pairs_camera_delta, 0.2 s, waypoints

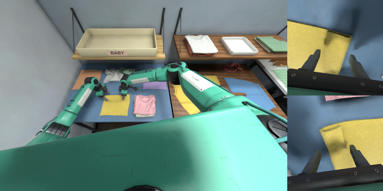R -184 -6 881, -26 52 82, 1 85 -53, 72. L -326 5 873, 26 50 82, 0 -85 52, 72. Base. Camera 806, 0 -50 -87

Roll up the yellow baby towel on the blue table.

R: position x=+0 y=+2 z=+6 rotation rx=-0.3 ry=+0.2 rz=+0.2 | L: position x=+0 y=+3 z=+5 rotation rx=-0.1 ry=+0.0 rz=+0.0 | base forward=+0 left=+0 turn_left=+0.0
